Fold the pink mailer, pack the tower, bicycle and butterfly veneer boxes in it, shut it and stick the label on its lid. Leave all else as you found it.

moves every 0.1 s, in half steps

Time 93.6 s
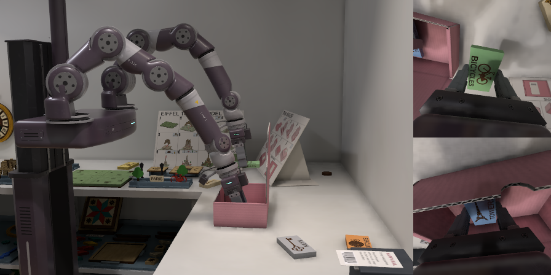C508 R528609579533594494518500598067e465500576 L532581640518598498512500599057e482467648

hold
hold
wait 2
R496446501
R492394500500498500469 L496498491
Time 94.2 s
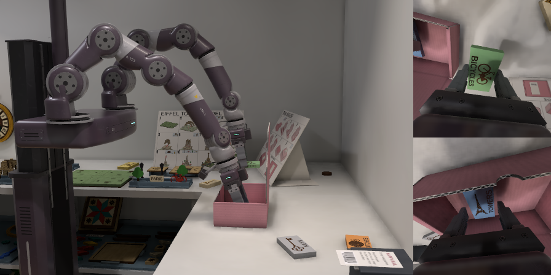C508 R528601579534594494518500598067e464496576 L532581640517598498512500599057e482467648

R489374493500490500500 L488500449500502500500
R485382486501482498500 L481502406500504500500
R486400476502472492500e465416474 L479504383500506500500
R489418470500466484500 L478504378500506500500
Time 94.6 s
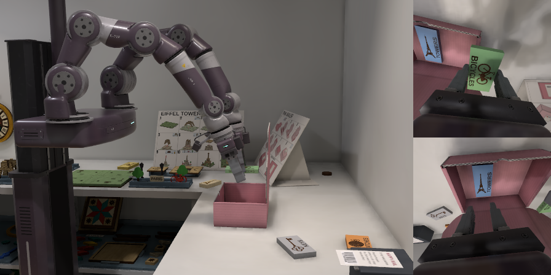C508 R525578575539592500502499600036e457474572 L529582620517599498515500599057e481469637

R493428463491464471500 L478504380500506500500
R496430462483466461500e430470475 L479504391500506500500e491510463
R495430464480470458500e454494488 L487502432498504499500e491516464
R497432462480472458500 L492500477
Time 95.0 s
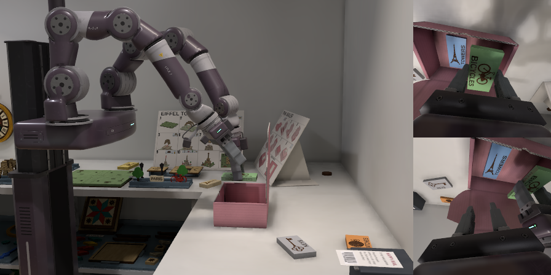C508 R524562567564577502479514597036e444465567 L526583602517598498518499598057e478472625

R506440462489474464500
R510456470505474472500
R515462473518472478500e504498453 Le502498501
R515466473525466482500
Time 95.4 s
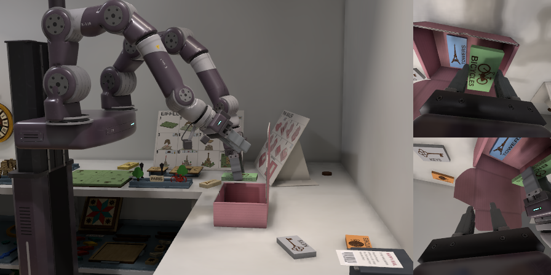C508 R526554561575563518465516592036e442461558 L526584602517598497518500598057e478472625

R515468475526458486500
R514476477525452490500 L498496499
R519486474517442498500
R524496473503432503500
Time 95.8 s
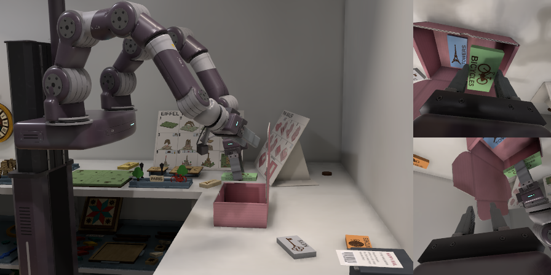C508 R531548555562552559430503571036e452465543 L526583602517598497518500598057e478472625

R523506469482428512500
R522512464460430520500
R521514460440442526500
R521514458427456526500
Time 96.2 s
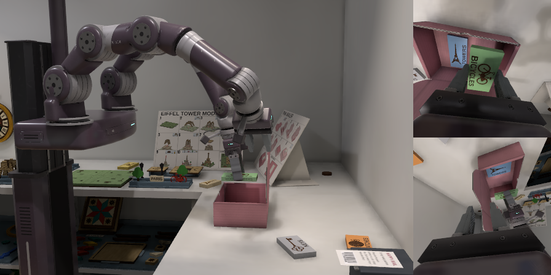C508 R535551547524575562405504532036e465474537 L526583601517598497518500598057e478472625

R519508468439474519500
R510502484463488509500
R503498495483496502500
R500498500494498500500
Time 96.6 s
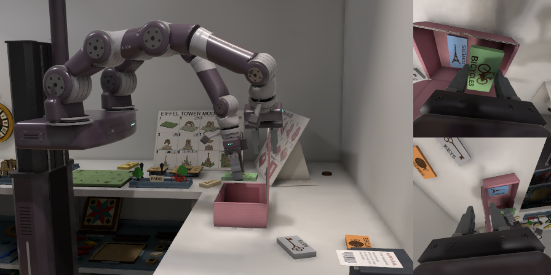C508 R538552541509592538402502519036e471477541 L526583602517598497518500598057e478472625

hold
hold
hold
hold
R497496505
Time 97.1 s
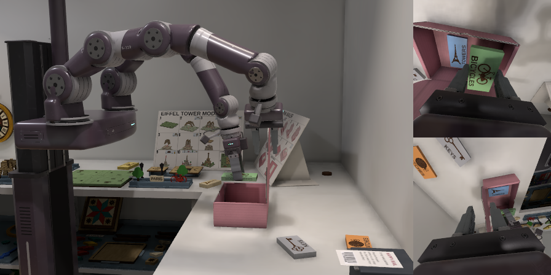C508 R538553541509592538402502518036e471477542 L526583602517598497518500598057e478472625

R496496507 L499498504
hold
R497498503 L499498502
hold
hold
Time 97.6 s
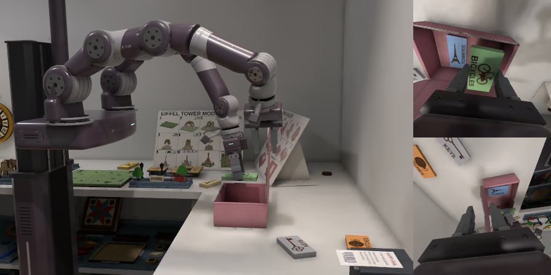C508 R538552542509592538402502518036e471476542 L526583602517598497518500598057e478472625

L515522491500498500500
L529546485500496500500
L524562488500496500500
L510568494
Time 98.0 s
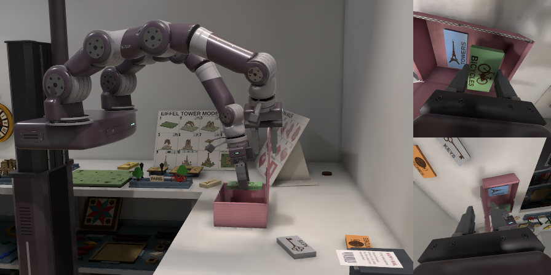C508 R538552542509592538402502518036e471476542 L530592599516599498516499599057e482482622

L502568499
L498562501
L498550501
L498536501498500499500
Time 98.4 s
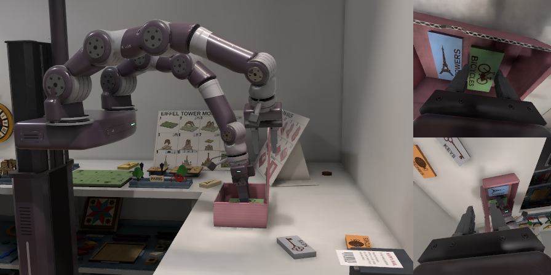C508 R538552542509592538402502518036e471476542 L531605599516599498516499599057e484493621

L498518501
L498504501500500500510
hold
hold
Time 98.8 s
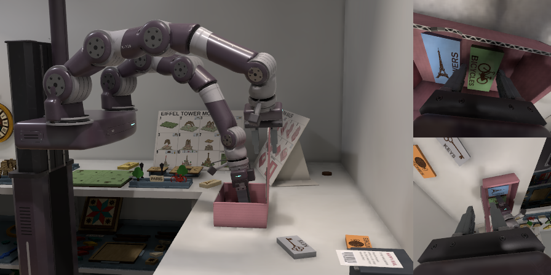C508 R538552542509592538402502518036e471476542 L531609599516599498516500599067e485496621

hold
hold
hold
L495444503
L492390506499500498527
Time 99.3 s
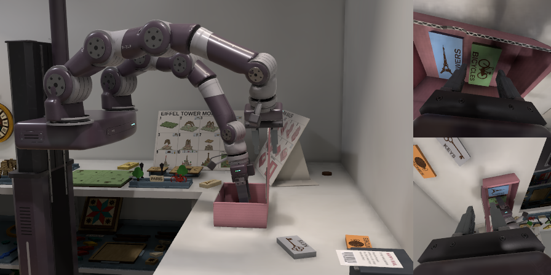C508 R538553542508592538402502518036e471476542 L531600599517599497516500599069e484491621

L485378525499496496500
L478394552500492494500
L468422585502490501500
L459450609506490510500
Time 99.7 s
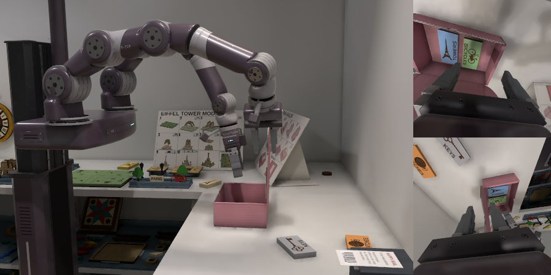C508 R538552542509592538402502518036e471476542 L525581613519598498510500599094e478469629

L457464619507488514500
L456464621505486514500
L454464622503484511500
L452464620504482509500
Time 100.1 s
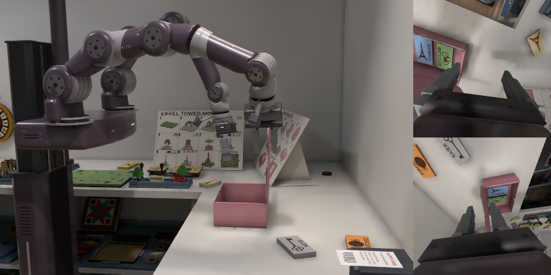C508 R538552542509592538402502518036e471476542 L517574635511599501502498600094e474458644

L450466619502480509500
L448470619500478508500
L442476617500474508500
L435480615502472509500
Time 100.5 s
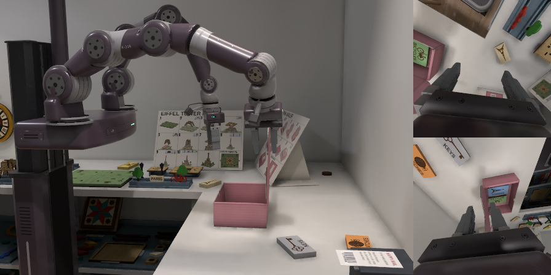C508 R538552542509592538402502518036e471476542 L504567663505600502483499598094e468450659

L426486611500472508500
L421490605498470508500
L417494602498466508500
L414498601498464508500
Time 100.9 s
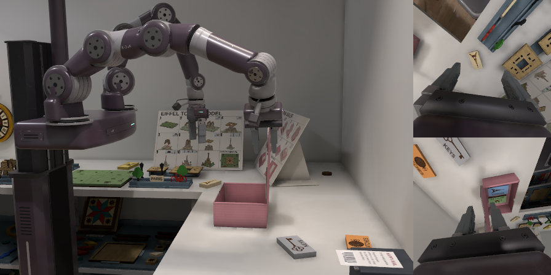C508 R538552542509592538402502518036e471476542 L488566686500600500460500592094e460446672

L414500601498462508500
L415498602498460506500
L414498599499460502500
L414500599501460502500
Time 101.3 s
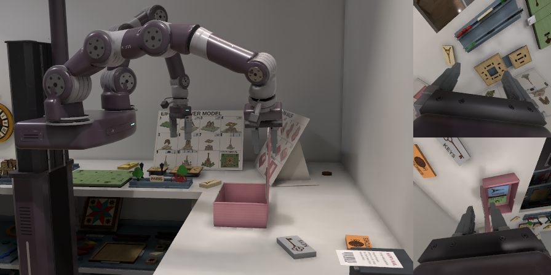C508 R538552542509592538402502518036e471477542 L470566708499600496435502576094e451446686

L414500599503460503500
L414502599504462501500
L411508595502466501500
L408516592502468501500
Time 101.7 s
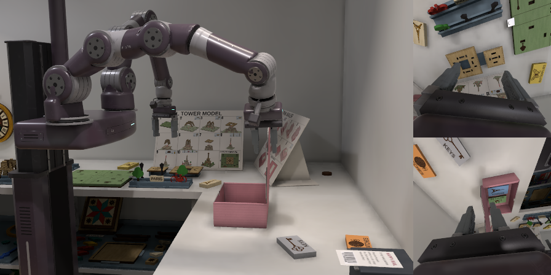C508 R538552542509592538402502518036e471477542 L452567728500600496417502556094e440448699

L403524586504470501500
L400530583504472501500
L401534579504474501500
L400538575504476501500
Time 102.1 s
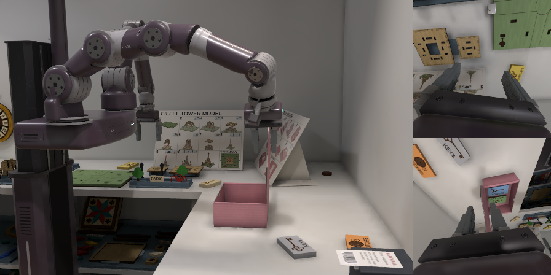C508 R538552543509592538402502518036e471477542 L431575746501600497408502538094e428456712

L398538573506480500500
L400538573508482500500
L405536570510486503500
L413534562510488503500
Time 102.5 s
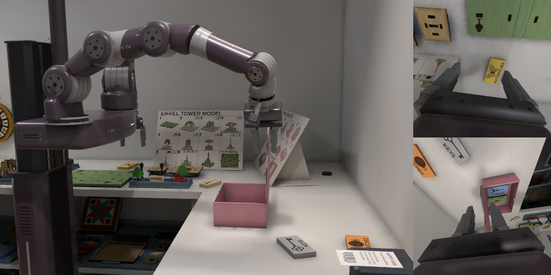C508 R538552543509592538402502518036e471477542 L411583762502600502404501527094e416467721

L441522543508492502500
L470510521506496502500
L488500507
hold
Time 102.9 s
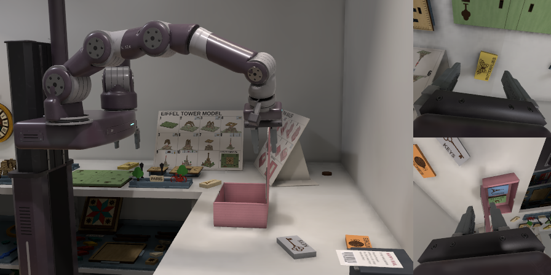C508 R538552543509592538402502518036e471477542 L406585766501600505403500524094e411471724

hold
hold
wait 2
L497498497
L497498495
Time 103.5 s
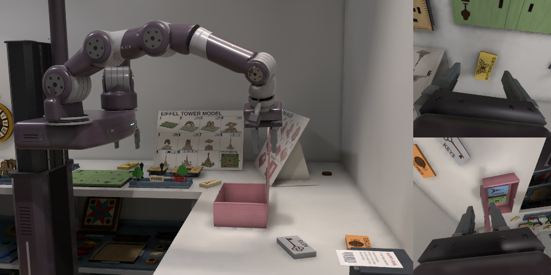C508 R538552543509592538402502518036e471477542 L405586766501600505403500524094e411471724

hold
hold
hold
L494538517500504500486
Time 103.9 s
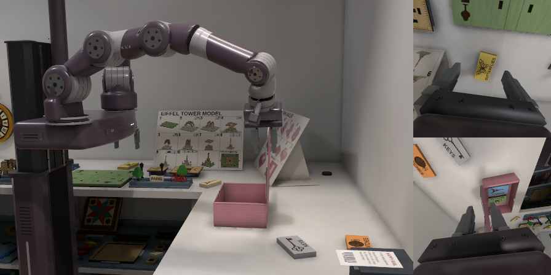C508 R538552543509592538402502518036e471477542 L405586767501600505403500524094e411471723

L489578534500510500500
L490588539500510500500
L493582535502508499500
L497570526
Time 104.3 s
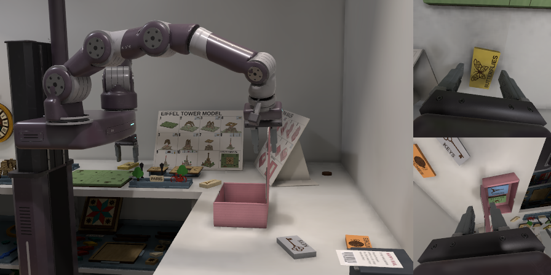C508 R538552543509592538402502518036e471477542 L404605774502600504405500531080e409489731

L500554516502502501500
L500528508
L499510502
hold
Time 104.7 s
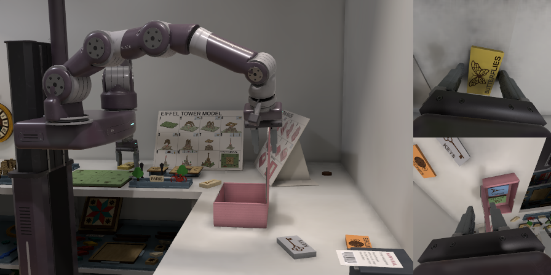C508 R538552542509592538402502518036e471477542 L404611776502600505405500532080e409497732

L500502500500500500490
hold
hold
hold
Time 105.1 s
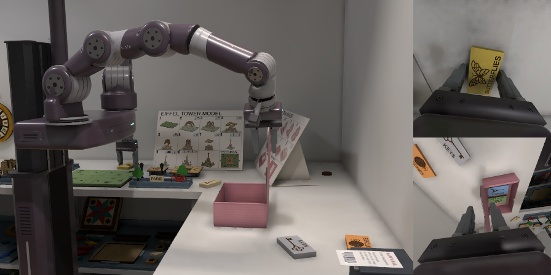C508 R538552542509592538402502518036e471477542 L404611776501600504405500532070e409498732

L498502499502498499484
hold
L498502499500500500500
hold
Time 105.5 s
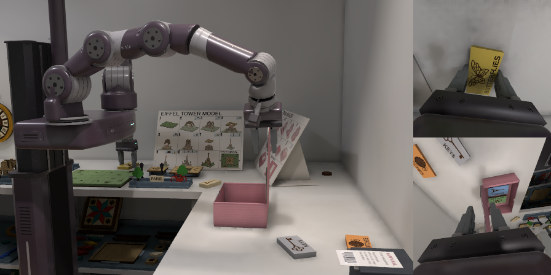C508 R538552542509592538402502518036e471477542 L404611776501600505405500531057e409498732

hold
L498448499
L501394496
L512374485502502501500
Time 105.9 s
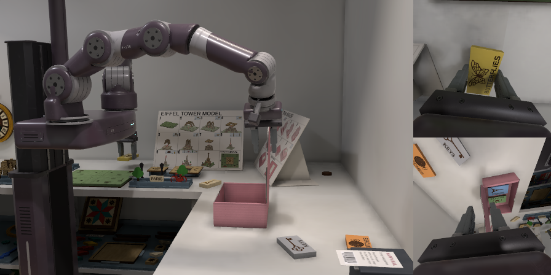C508 R538552543509592537402502518036e471477542 L404597776501600505405500531057e410488731

L528386466498506499500
L553414441492508500500
L573444418485508500500
L584458408485508500500
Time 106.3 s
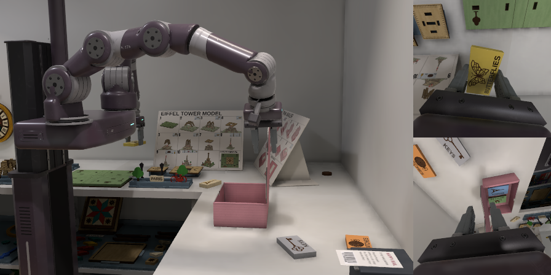C508 R538552543509592538402502518036e471477542 L417580762501600500407501536057e417468722

L584460406487510501500
L583460406489512501500
L581460405489516503500
L581460405491518504500
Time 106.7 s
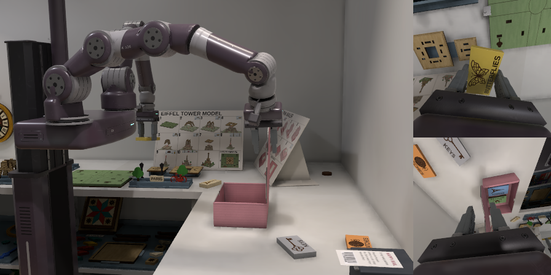C508 R538552543509592538402502518036e471477542 L435572742497600493411501546057e429457712

L581462405493522502500
L579468403493524502500
L578472398491528504500
L575480396491530504500
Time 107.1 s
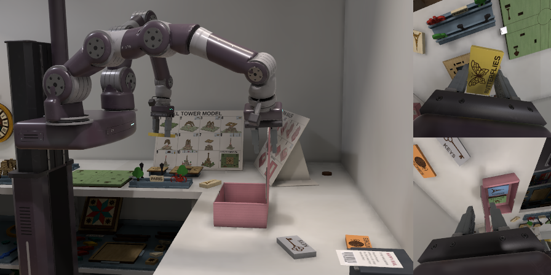C508 R538552542509592538402502518036e471477542 L453566722492599490422500562057e440448699

L572486393490534506500
L570490392490538506500
L568494392492540506500
L566498391495540505500
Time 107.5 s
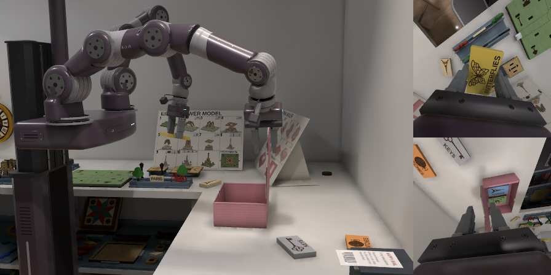C508 R538552542509592538402502518036e471477542 L468564699483598489442499582057e452446687

L566498391497542503500
L565496393500542500500
L567498394501542498500
L568500392501540496500
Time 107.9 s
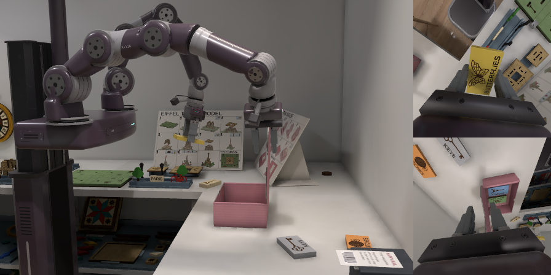C508 R538552542509592538402502518036e471476542 L481564679479598496467497594057e462447671

L568500392502536494500
L566506391500532492500
L562512390498530491500
L557518387500526492500
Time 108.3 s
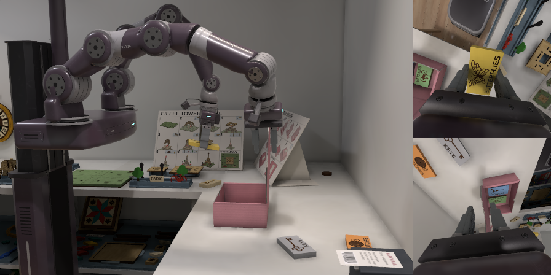C508 R538552542509592538402502518036e471476542 L496566656483599503492495600057e469450655

L553522386500524494500
L549526385498522493500
L547530384496518491500
L545532384497514489500
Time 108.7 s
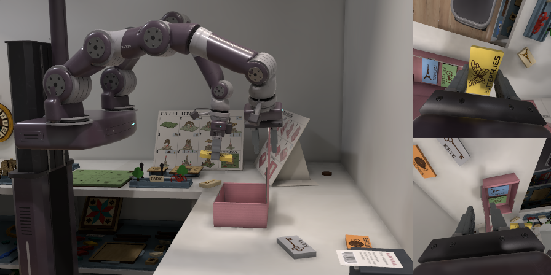C508 R538552542509592538402502518036e471476542 L507572631488599506508495600057e475458640

L545532384495512488500
L547532384493510486500
L547532384491510485500
L543530389491508485500
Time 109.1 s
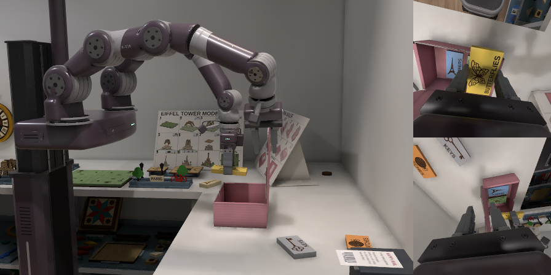C508 R538552542509592538402502518036e471476542 L519581603499600504516497599057e478470626

L538526402491504485500
L525516434492502490500
L513506466493500494500
L505500487
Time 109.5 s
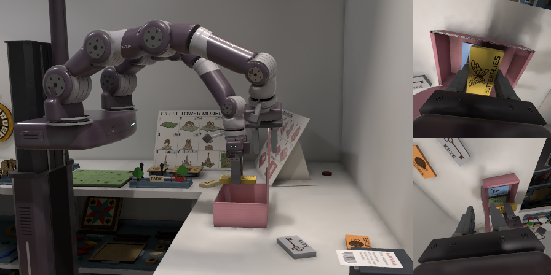C508 R538552542509592538402502518036e471476542 L523584591504600500517499599057e479478618

hold
hold
L498498501
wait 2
L497498503
L497498505
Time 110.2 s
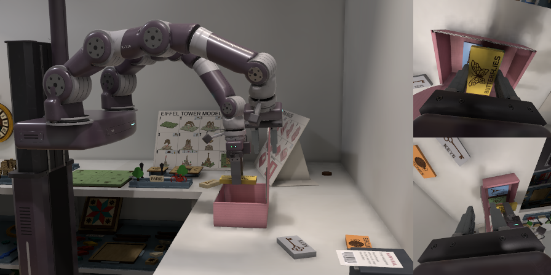C508 R538552542509592538402502518036e471476542 L524584590505600499517500599057e479478618

hold
hold
L499498502
hold
L510514501
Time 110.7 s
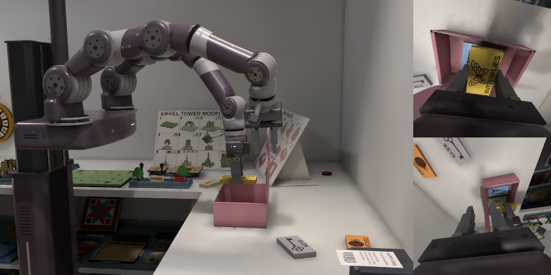C508 R538552542509592538402502518036e471476542 L524584591505600499517500599057e479478619

L530542497501500498500
L533564498
L521576499
L506570502
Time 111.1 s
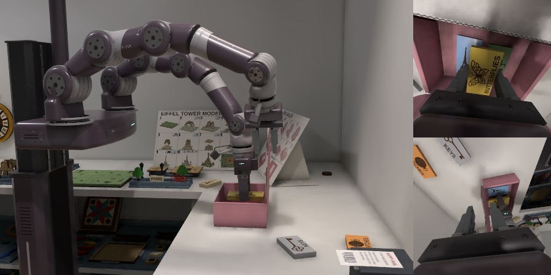C508 R538552542509592538402502518036e471476542 L529597590505600500517499599057e484491617

L499554502
L498534501
hold
L499500502500500500510
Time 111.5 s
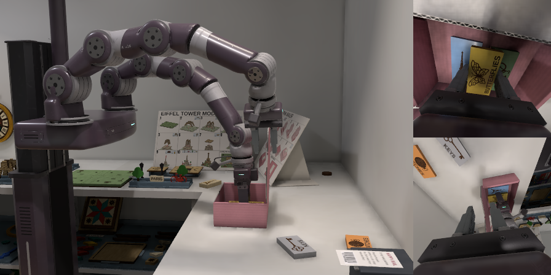C508 R538552542509592538402502518036e471476542 L529605590505600499517500599057e484498617

hold
hold
hold
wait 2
R503512503492506490500 L495452503
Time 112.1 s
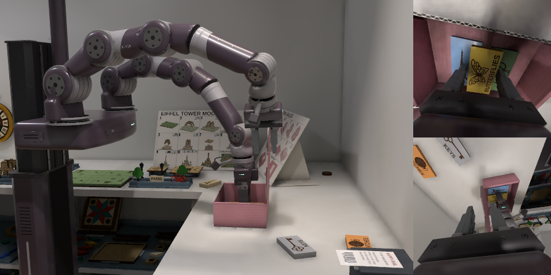C508 R538553542510592537402503519036e471476542 L529605590505600500517499599067e485498617

R509524504488510484500 L493406504498502499469
R503526511497500495500 L495392519497510497500
R498524514510490511500 L501400535497520495500
R498516508510490511500 L513422547494526484500
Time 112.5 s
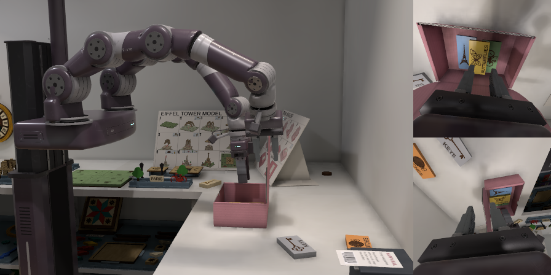C508 R539559544509592538402503517036e472479543 L530583595509599496527501596036e481479621

R499506502 L521442555491530471500
L519450561491530463500
R495496503500500500500 L519450563494528459500
L521452561499526458500
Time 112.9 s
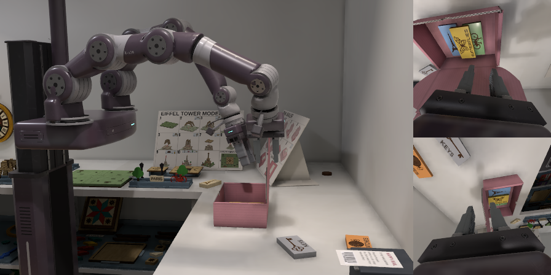C508 R539559544508592539401502516036e473481542 L534572608535593485548496588036e476465632

L522456557503524457500
R499498502 L523456554503522457500
L527454557503522457500
L530456553495522465500
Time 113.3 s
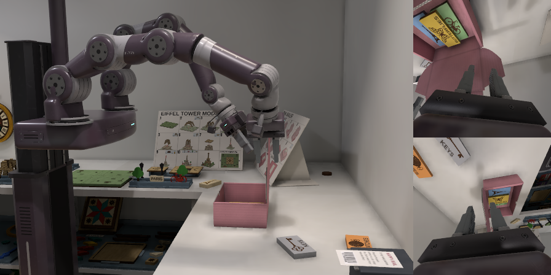C508 R539559544508592539401502516036e473481542 L540563619558578477559479578036e470459642

L527460540483524477500
L525464529475528485500
L524470521471534490500
L523474514474540495500
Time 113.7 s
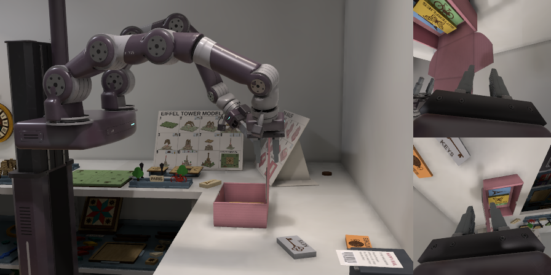C508 R539559544508592539401502516036e473481542 L546555625557565450574486566036e476458654

L520476509480546499500
L519480507489554501500
L517486506501562502500
L513496505519566507500
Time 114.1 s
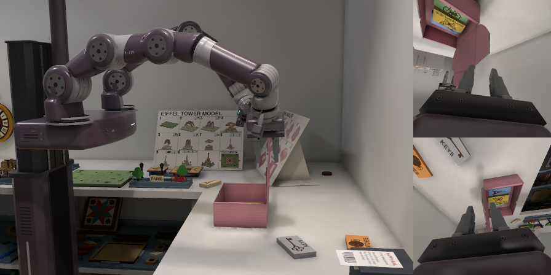C508 R539559544508592539401502516036e473481542 L550552626534562429593491537036e485464664

L509510506539566510500
L507524506555558510500
L505532505563548510500
L503522503550530505500
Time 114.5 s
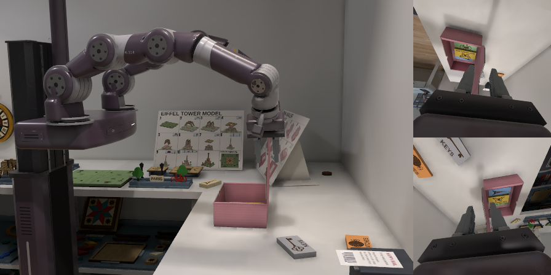C508 R539559544508592538401502516036e473481542 L553557628498589454599496488036e493472658

L501512502529516501500
hold
hold
hold
